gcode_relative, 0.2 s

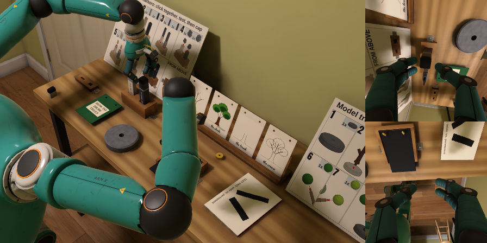R 388 -335 159, 0 -1 -100, -1 -100 1, 37, tips 0 -28 145, 12 27 146, -12 27 146. L 565 25 157, 9 0 -100, -100 -4 -9, 35, tips 0 27 145, 12 -25 146, -12 -26 146. Base. Camera -109 -860 980, 51 53 -68, 72 -69 1

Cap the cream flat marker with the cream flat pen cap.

T1 G91 G1 X0.0 Y0.0 Z0.0 A0.0 B0.0 C0.0 S36.8
T2 G91 G1 X-12.1 Y18.5 Z17.9 A0.0 B0.0 C5.8 S28.4
T2 M100 (thumb) 0.0 0.9 0.0
T2 M100 (index) 0.0 -1.1 0.0
T2 M100 (middle) 0.0 -1.0 0.0
